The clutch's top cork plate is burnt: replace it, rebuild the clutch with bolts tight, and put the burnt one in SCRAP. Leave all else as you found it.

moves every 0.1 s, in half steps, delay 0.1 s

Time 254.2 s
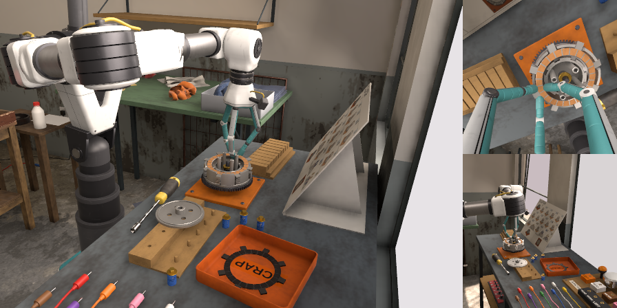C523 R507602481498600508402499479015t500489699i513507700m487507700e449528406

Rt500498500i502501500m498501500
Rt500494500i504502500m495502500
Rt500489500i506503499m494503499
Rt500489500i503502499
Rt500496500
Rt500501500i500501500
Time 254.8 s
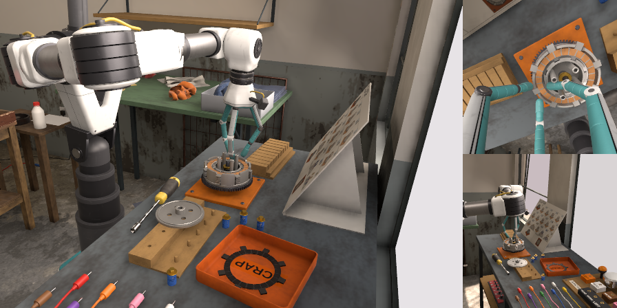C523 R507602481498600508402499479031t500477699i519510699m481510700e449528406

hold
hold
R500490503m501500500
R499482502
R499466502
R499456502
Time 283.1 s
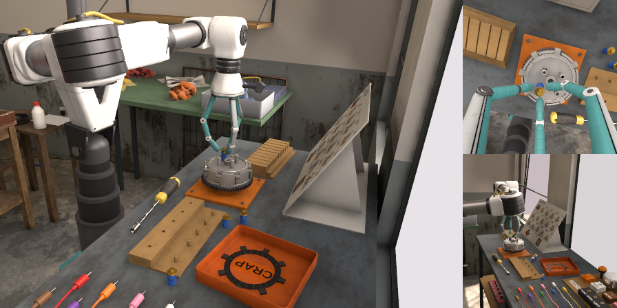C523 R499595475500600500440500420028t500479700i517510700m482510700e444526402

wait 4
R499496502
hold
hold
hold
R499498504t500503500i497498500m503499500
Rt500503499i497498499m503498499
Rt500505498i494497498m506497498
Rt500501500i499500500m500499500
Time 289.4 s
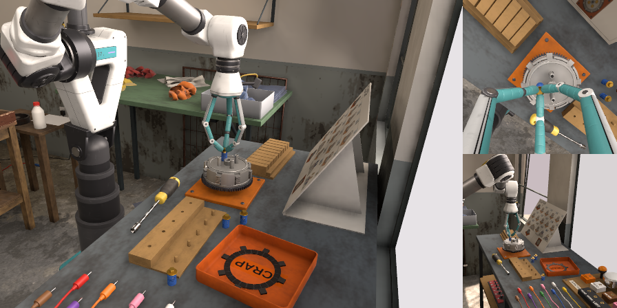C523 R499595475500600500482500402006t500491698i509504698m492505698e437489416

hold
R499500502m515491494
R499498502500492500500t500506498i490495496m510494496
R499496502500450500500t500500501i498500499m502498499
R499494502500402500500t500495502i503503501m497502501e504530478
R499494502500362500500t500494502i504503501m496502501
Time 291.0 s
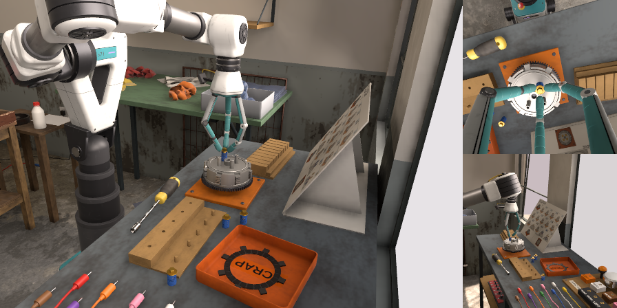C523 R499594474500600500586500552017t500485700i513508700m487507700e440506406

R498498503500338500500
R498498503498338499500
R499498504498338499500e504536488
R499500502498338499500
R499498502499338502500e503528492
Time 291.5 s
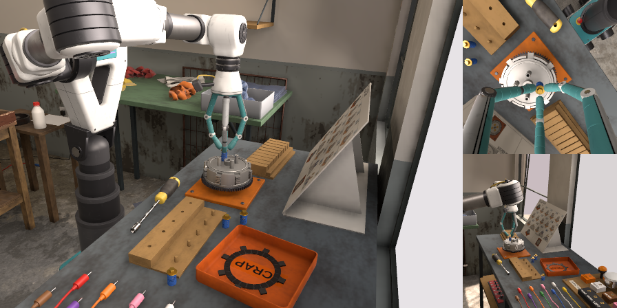C523 R499594475500600500491500600017t500485700i513508700m487507700e441514404

R499498502499338502500
R500498503500338500500
R500498503500338500500e505534494
R498498503500338500500
R498498503500338500500e501524493
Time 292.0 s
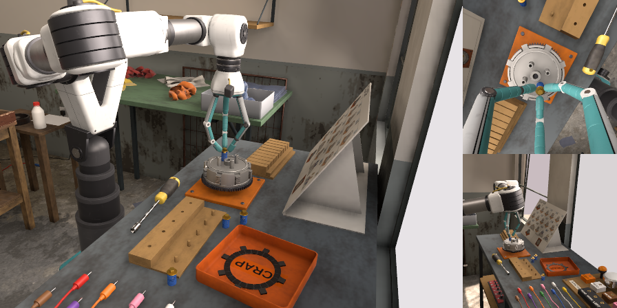C523 R499594474500600500406500535017t500485700i513508700m487507700e443521402

R498500503500338500500
R500504503500338500500e501526493
R500506503500346500500
R498506503498388499500
R498504503500436500500
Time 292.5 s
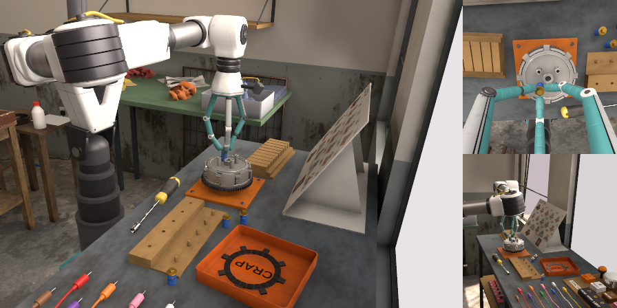C523 R499595474500600500426500432017t500485700i513508700m487507700e444525402

hold
hold
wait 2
R500498503i495497500m505497500
R500498503498508499500
R500496503498550499500t500504499i496497498m505497498
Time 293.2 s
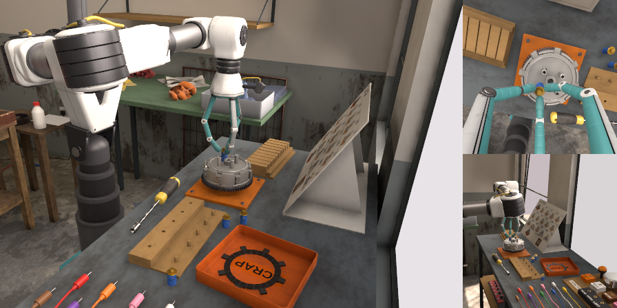C523 R499596474500600500440500420016t500485700i512507700m487507700e444527402

R499498504498598499500t500510497i491494495m511494495e496486499
R499498504500636500500t500514495i485491493m518490492
R500500503500654500500t500509497i490495496m512491494e493476499
R500502503500660500500i490495496m509493496
R500502503500662500500t500507497i489495495m511492495e491474498
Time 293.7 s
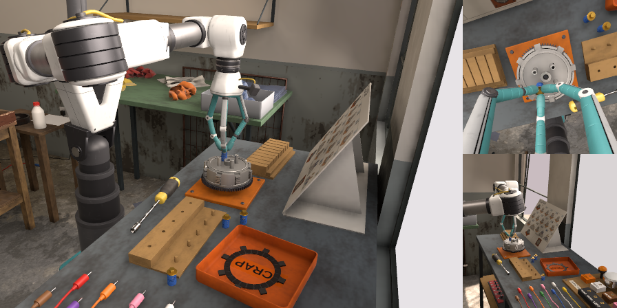C523 R499595474500600500405500470007t500491698i509504698m492507698e444525402

R499502504500662500500t500508497i487494495m512491494
R500502503500664500500t500509497i486493495m513490494
R500502503500664500500e492476501
R500502503498664499500
R500502503498662499500e494470505
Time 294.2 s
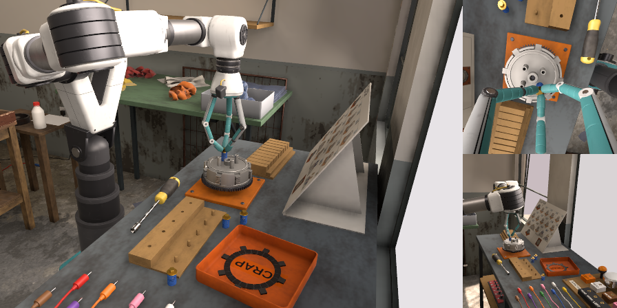C523 R499595474500600500432500573007t500491698i509504698m493507698e443519403

R500502503498662499500
R500502503500662500500e491466505
R500502503500662500500
R502502501500664500500
R502502501498664499500e491470505
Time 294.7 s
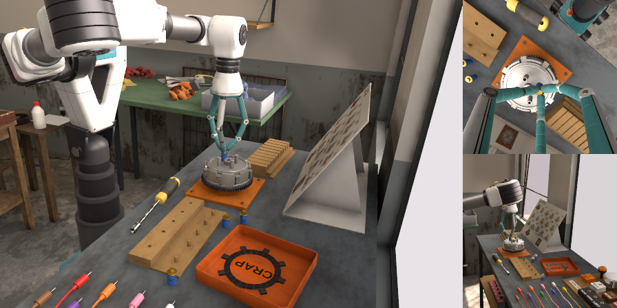C523 R499595475500600500536500593007t500491698i509504698m493507698e442513404

R502502501498664499500
R502502501498662499500e493464512
R502502501500662500500
R500502500500662500500e490462513
R500502500500664500500
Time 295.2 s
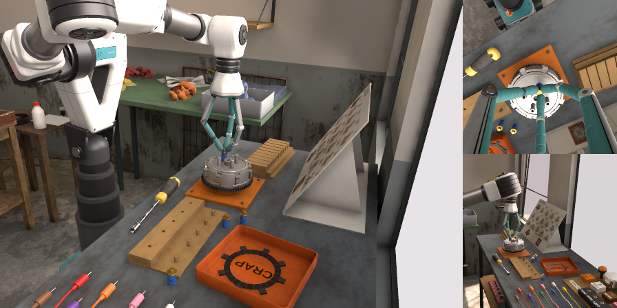C523 R499595475500600500600500509006t500490698i509503698m492506698e440506407

R499502502500664500500e491458518
R499502502500664500500
R499502502500662500500e490452525
R499502502499662502500
R499502502499654502500
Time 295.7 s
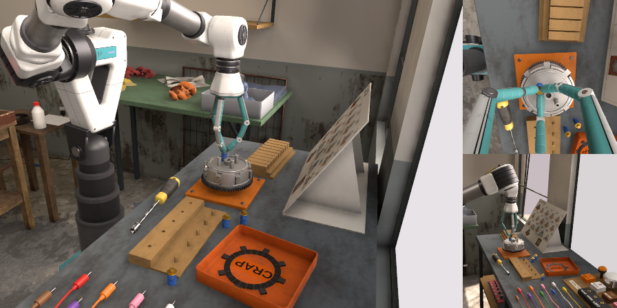C523 R499595475500600501551500414006t500491698i509503698m492506698e439498410

R498502503499614502500
hold
R498502503500526500500
hold
hold
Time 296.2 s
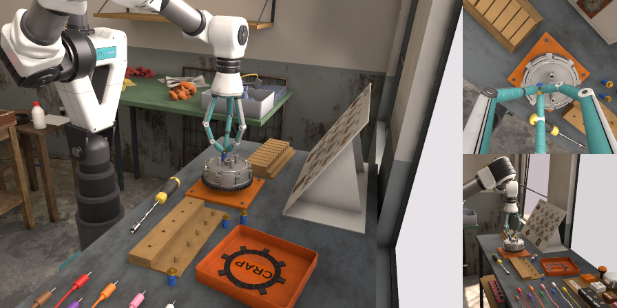C523 R499595474500600500482500402006t500491698i509503698m492506698e438491414

hold
R499500502t500508497i488494495m512491494
R498498503500490500500t500503499i494498498m506495497
R498496503500450500500t500497501i501502500m498499500e500512490
R498492503500402500500t500495502i504504502m495501501
R499492502500364500500t500495502i505504502
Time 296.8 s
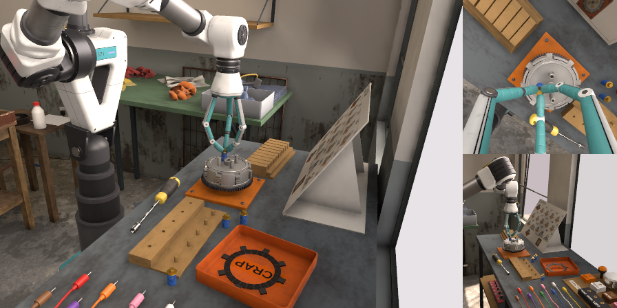C523 R499595475500600500487500401007t500489698i509504698m492506698e438492414

R500494503500346500500m496502501e508548471
R500498503500340500500t500499500i501500500m499501500
R499498504500338500500t500501500
R498498503500338500500e507546478
R499498502500338500500
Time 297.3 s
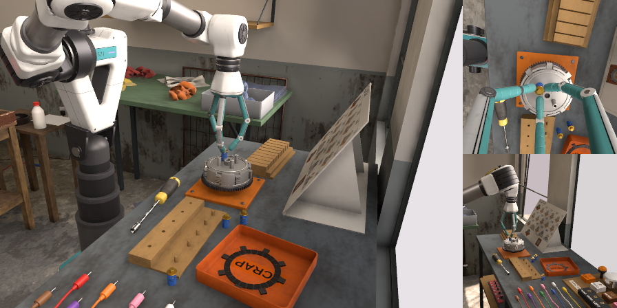C523 R499594475500600500577500436017t500485700i513507700m487508699e439500409

R499498502498338499500e508538486
R500498503498338499500
R499498504500338500500
R500498503500338500500e507538488
R499500502499338502500
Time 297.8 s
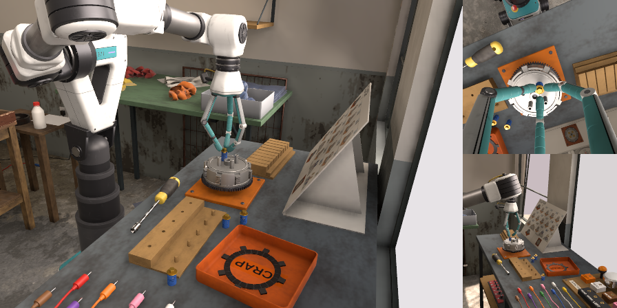C523 R499594475501600500591499542017t500486700i513507700m487508699e440508405

R499498502498338499500
R498498503498338499500e504536488
R498498503500338500500
R499498504499338502500e506528495
R500498503500338500500
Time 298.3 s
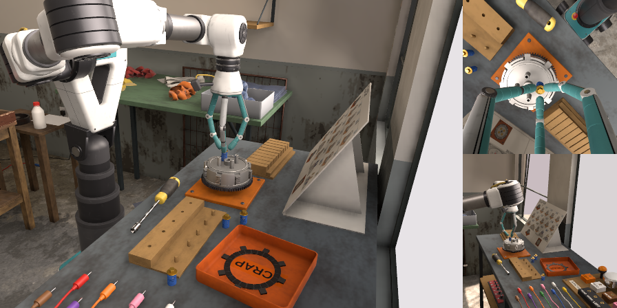C523 R499594474500600500502500600017t500486700i513507700m487508699e442515403

R500500503498338499500
R499498502500338500500e502530491
R498498503498338499500
R500498503500338500500e502526494
R499498504500338500500
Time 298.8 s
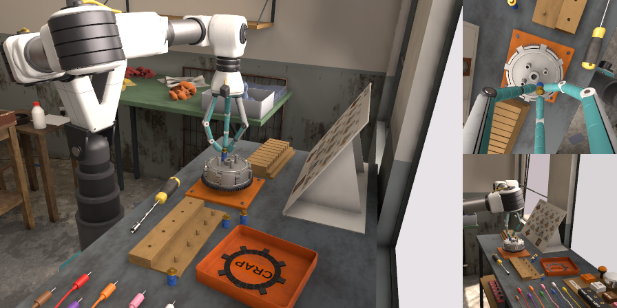C523 R499595474500600500411500546017t500486700i513507700m487508699e443521402

R499500502500338500500e501528493
R498502503500338500500
R499508502500346500500e502526497
R500506503498386499500e499520494
hold
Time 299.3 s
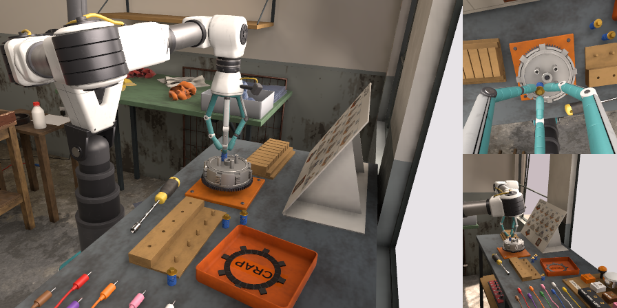C523 R499595474500600500420500440017t500486700i513507700m487508699e444527402

hold
hold
R498498503500498500500
Rm501499501
hold
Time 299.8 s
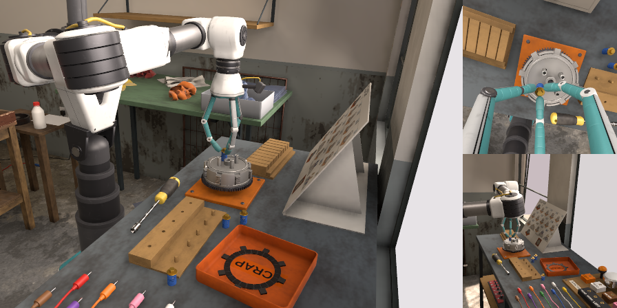C523 R499596475500600500440500420017t500486700i513507700m487508699e444528402

Rt500505500i495498500m499500500
hold
R499498502500528500500t500502499i498499499m504498499
R498498503500574500500t500507497i492495496m511494497
R498500503500620500500t500508496i490494495m512493496e496486499
R499500502500648500500i491496497m508494497
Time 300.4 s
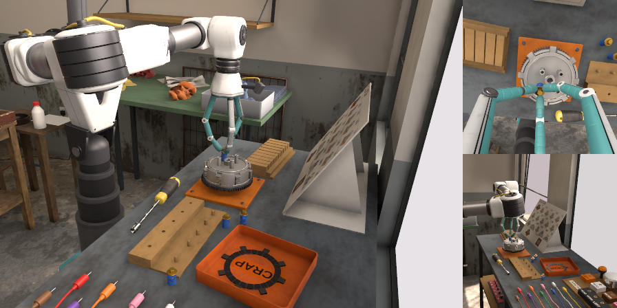C523 R499595475501600500425500434009t500490699i510504698m491506699e444528402

R499502502500658500500t500506498i492497497m508495497e494478501
R499502502500662500500t500507498i491496497m509494497
R499502502500662500500t500508498i489495497m510493496e493478499
R500502503500664500500t500509497i488494496m512492495
R500502503500664500500t500510497i486494495m513491495e494472501
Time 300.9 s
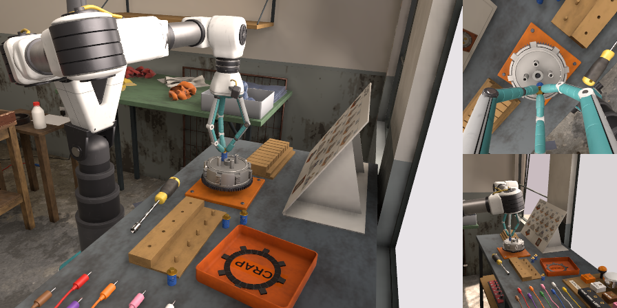C523 R499595474500600500407500536007t500491698i509504698m492506699e443523402

R499502504500664500500t500511496i485493494m515490494
R500502503500662500500
R500502503500662500500e492476501
R500502503500662500500
R499502502500662500500e492466507
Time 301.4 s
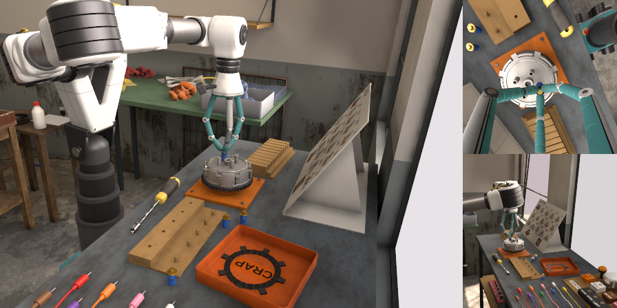C523 R499595475500600500492500600007t500491698i510504698m492506699e442518403

R499502504500662500500
R499502504500662500500
R499502504500664500500e492470507
R500502503500664500500
R500502503500664500500e493464512
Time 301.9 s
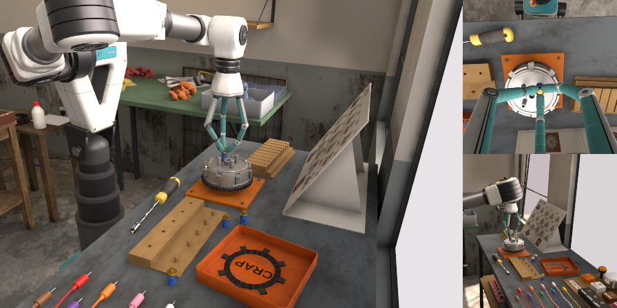C523 R499595475500600500586500551006t500491698i510504698m492505699e441511404

R500502503500662500500
R500502503500662500500
R500502503500662500500e492460517
R500502503500662500500
R500502503499664502500
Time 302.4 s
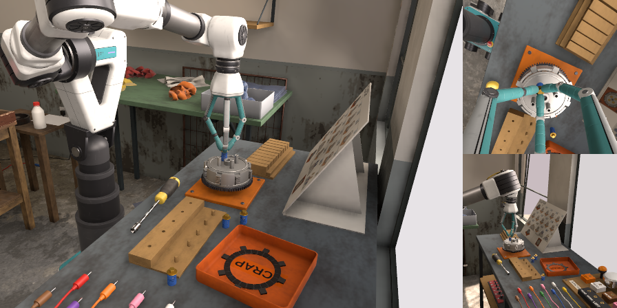C523 R499595475500600501583500445006t500491698i510504698m492505699e440504407

R500504503499664502500e494458524
R500504503500664500500
R500502503498636499500
R500502503498588499500
hold
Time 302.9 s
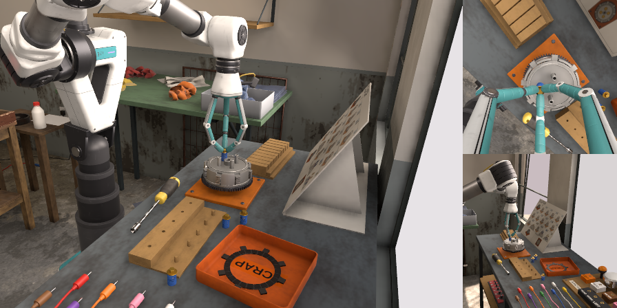C523 R499595475500600500492500400006t500491698i510504698m492505699e438495412

R499502502500514500500
hold
hold
Rm515491493
R500498503500492500500t500507498i489495496m510493496
R500496503500450500500t500500499i497500499m502498499
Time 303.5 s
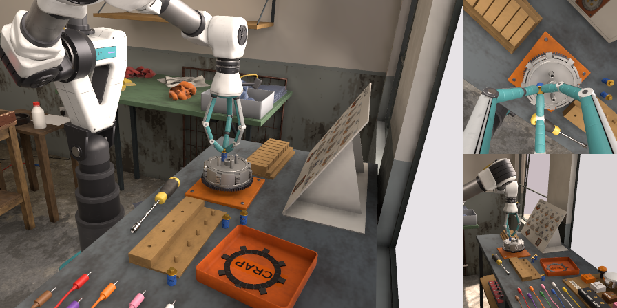C523 R499595475500600500481500402006t500491698i510504698m492505699e438493413

R500494503500402500500t500495501i502503501m496501500e503530480
R499494502500362500500t500495501i503503501m496502500
R499494502500344500500t500495502i504503502m496503501e505544474
R499496502500340500500t500498501i502501501
R500498503500338500500e507542481
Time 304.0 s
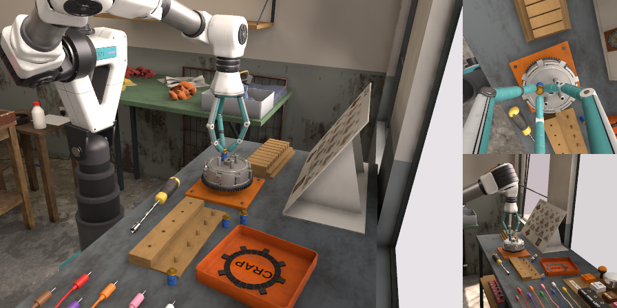C523 R499595475500600500542500409016t500485699i512507700m488507699e439499410

R499498504500338500500t500501500
R499498504500338500500m501500500
R498498503500338500500e505542481
R499500502500338500500
R499498502498338499500e505538486
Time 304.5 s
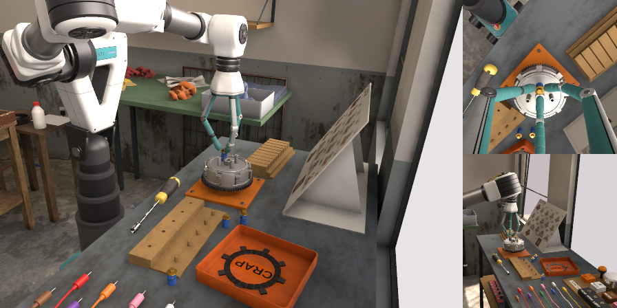C523 R499595475500600500600500498016t500486700i513507700m488508700e440507406

R499498504498338499500
R500498503500338500500e506536489
R500498503499338502500
R499498502499338502500e503532490
R498500503500338500500
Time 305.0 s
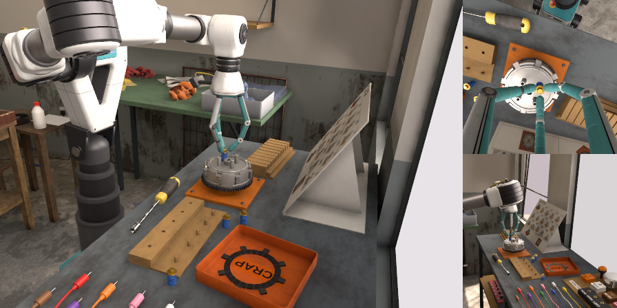C523 R499595475500600500545500589016t500486700i513507700m488508700e442514404

R499498504500338500500e505528491
R498500503500338500500
R500498503498338499500
R499498502500338500500e502526494
R499498502500338500500
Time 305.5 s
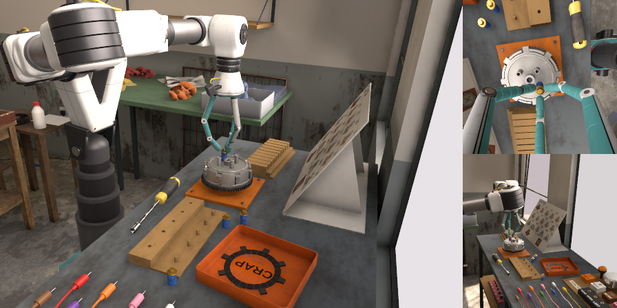C523 R499595475500600500439500579016t500486700i513507700m488508700e443521402

R498498503500338500500
R500498503500338500500e502528494
R499498504500338500500
R498504503500338500500e501524496
R499506504500346500500
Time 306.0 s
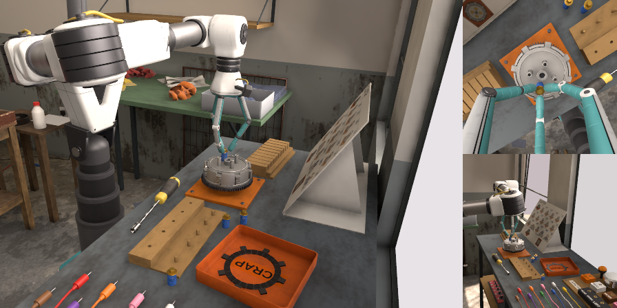C523 R499595474500600500402500480016t500486700i513507700m488508700e444526402

R499506502500388500500
R499504502500436500500
hold
hold
Ri500500499
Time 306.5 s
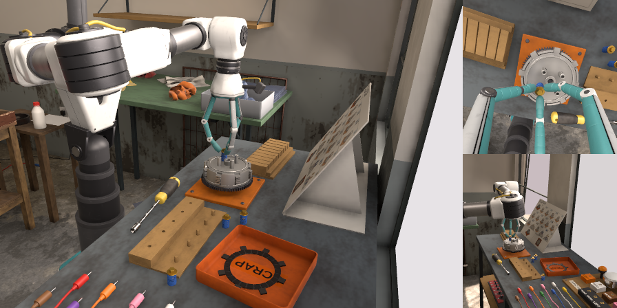C523 R499596475500600500439500421017t500485700i513507700m487507700e444529402

Rt500500499
Rt500502499i499499499m501499499
R500498503t500506498i493496498m507496497
R500498503498526499500t500508498i491495497m509495497
R500498503498574499500i491495497m509495497
R499500502500620500500e492482497
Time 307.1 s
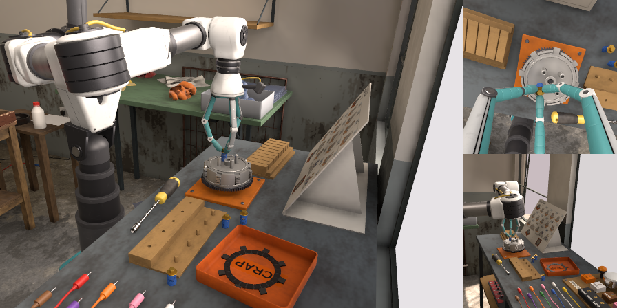C523 R499595475500600500435500424007t500490698i508505698m491505698e444529402

R499502502500648500500t500505498i493496497m508495497
R499502502500660500500t500506498i491495497m509494497
R499502504500662500500t500507498i490495496m510493496
R499502504500664500500t500507498i488494496m512492496e493476499
R500502503500664500500t500508497i487493495m513492495
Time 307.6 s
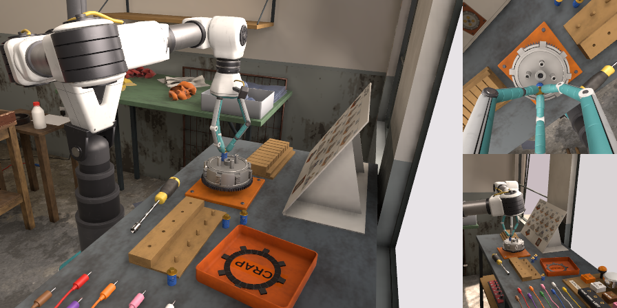C523 R499596474500600500401500514007t500491698i509504698m492506698e444525402

R500502503500664500500t500509497i485493495m514491494
R500502503500664500500i485493494e493474502
R500502503500664500500
R500502503498664499500
R500502503498664499500e493476502
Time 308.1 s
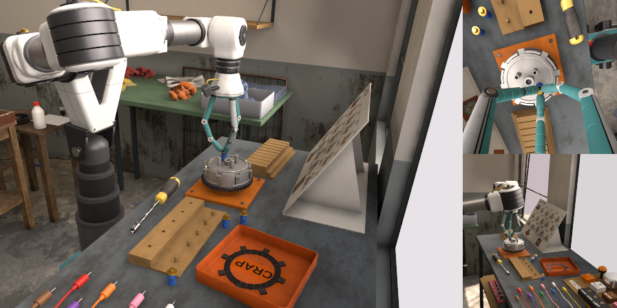C523 R499596475500600500469500595007t500491698i509504698m492506698e443520402

R500502503500664500500
R500502503500664500500e494472505
R500502503500664500500
R500502503500664500500e492468507
R500502503500664500500
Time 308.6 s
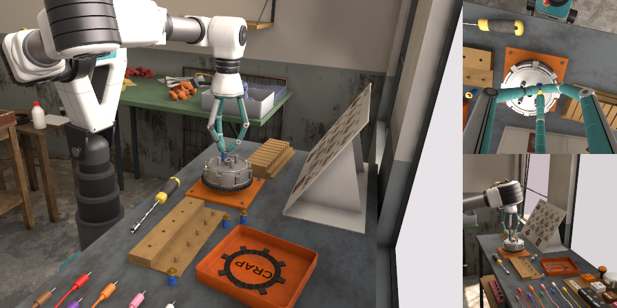C523 R499596475500600500572500569006t500491698i509504698m492506698e442514404

R500502503500664500500e491464508
R500502503500664500500
R500502503500664500500
R500502503500664500500e493466512
R499502502500664500500
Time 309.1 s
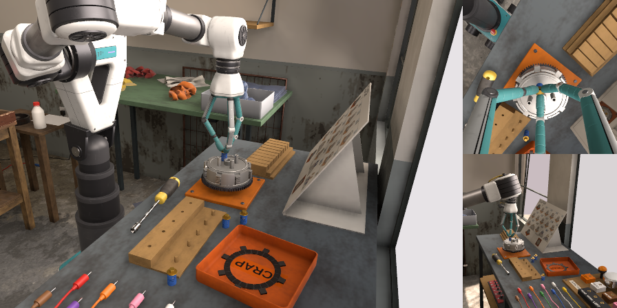C523 R499596475500600500594500465006t500491698i509504698m492506698e441508406

R499502502500664500500e489456517
R499502502500664500500
R499502502500664500500
R500502503500636500500e494466518
R500502503500588500500
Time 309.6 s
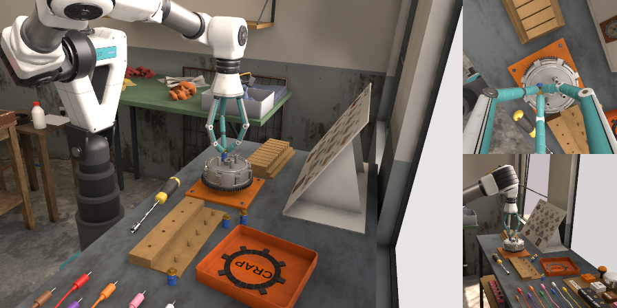C523 R499596475500600500509500400006t500491698i509504698m492506698e439499409

R500502503500544500500
hold
hold
hold
hold
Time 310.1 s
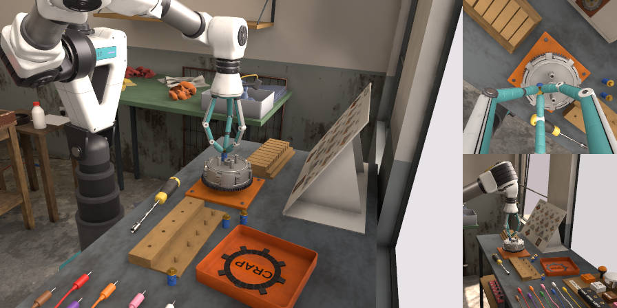C523 R499596475500600500481500402006t500491698i509504698m492506698e439496411

R499498502t500504498i491496496m509494496
R499494502t500495500i501502499m498500499
R499486502t500489502i508506502m491504501
R499472504t500489502i510507502m490505501
R499464502500496500500
R503470487500476500500t500498500i503502500
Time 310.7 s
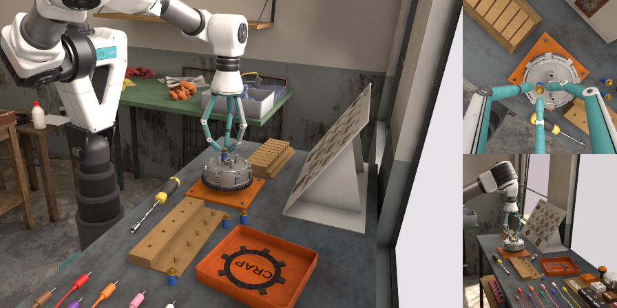C523 R499593475500600500481500402027t500480699i517510699m483510699e438495411

R509482466500452500500
R518490438500416500500e482538458
R523496414500386500500e476548449
R526500401498366499500
R524508400498356499500
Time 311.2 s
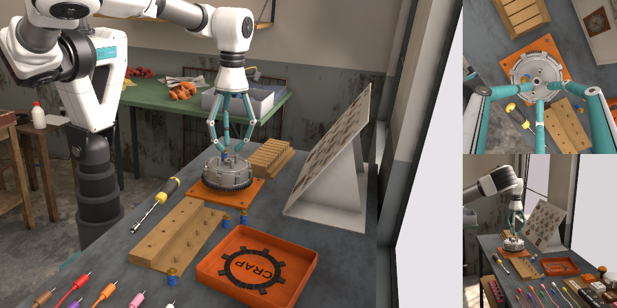C523 R502590464500600501528501404030t500479699i519511699m482510699e435499406

R525524403498354499500e478568450
R524540407497352500500e483570457
R523554412497352500500e485566463
R522562416497352500500e489564469
R521566417498352499500e490568470
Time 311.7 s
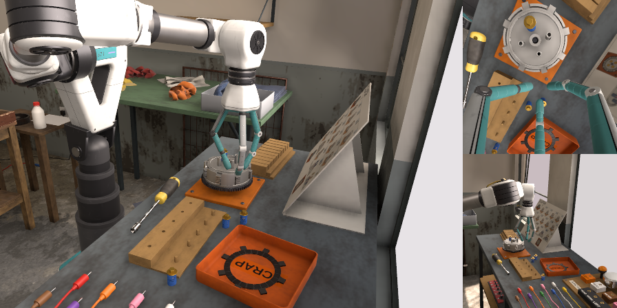C523 R507597445500600500596500472030t500479699i519511699m482510699e431512396

R521566420500356500500e490562474
R518558431500376500500
R514546445498402499500
R507534468498438499500
R504524485
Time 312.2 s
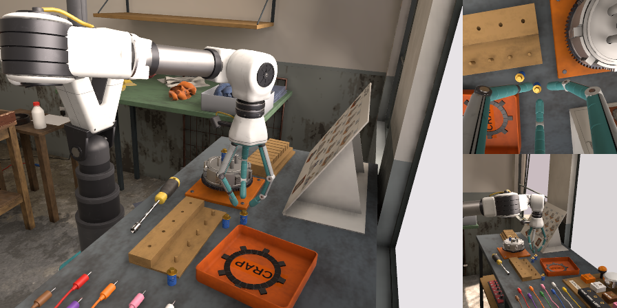C523 R511609430500600501583500555030t500479699i519511699m482510699e429523391

R500516497
R499508502498496499500
hold
R498498503
hold
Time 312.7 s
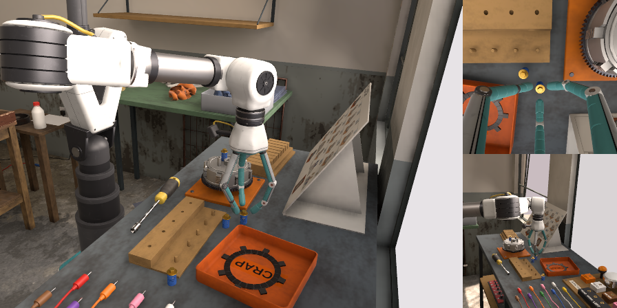C523 R512612429500600500578500563030t500479699i519511699m482510699e429526391

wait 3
R500496503
hold
hold
R500504503
R500512503
R500522503
R500526503
